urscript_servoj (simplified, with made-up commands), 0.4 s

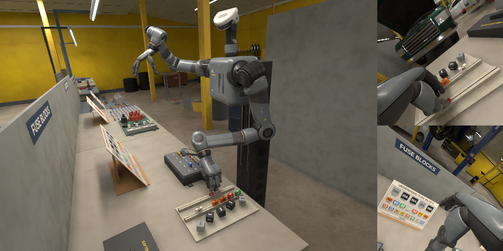R joints 70 71 -27 110 -105 100 -133, 504 -161 547, 0 0 -100, 100 0 0, 96, tips 17 -13 122, 29 106 123, 6 107 125, -18 107 121. L joints -22 5 -16 110 -41 -103 108, 323 342 66, -1 10 -99, 20 -98 -10, 13, tips 17 -32 124, 25 -61 124, 6 -61 125, -13 -40 66. Torso joints 806. Base. Camera 587 1027 626, -24 -91 -33, -96 28 -6
right: servoj([1.2242, 1.2428, -0.4739, 1.9119, -1.8246, 1.7536, -2.3234])
right: rq_move(0)
right: set_thumb([0.017, -0.013, 0.122])
right: set_index([0.029, 0.106, 0.123])
right: set_middle([0.006, 0.107, 0.125])
right: set_ring([-0.018, 0.107, 0.121])
left: servoj([-0.3795, 0.0792, -0.2855, 1.9115, -0.7151, -1.7945, 1.8854])
left: rq_move(221)
left: set_thumb([0.017, -0.032, 0.124])
left: set_index([0.025, -0.061, 0.124])
left: set_middle([0.006, -0.061, 0.125])
left: set_ring([-0.013, -0.040, 0.066])
set_torso([0.806])
set_base([0.000, 0.000, 0.0000])

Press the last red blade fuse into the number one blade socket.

right: servoj([1.2255, 1.2420, -0.4742, 1.9113, -1.8246, 1.7546, -2.3233])
left: servoj([-0.3793, 0.0958, -0.2927, 1.8664, -0.6958, -1.7583, 1.9202])
left: rq_move(211)
left: set_thumb([0.017, -0.030, 0.124])
left: set_index([0.025, -0.063, 0.124])
left: set_middle([0.006, -0.063, 0.125])
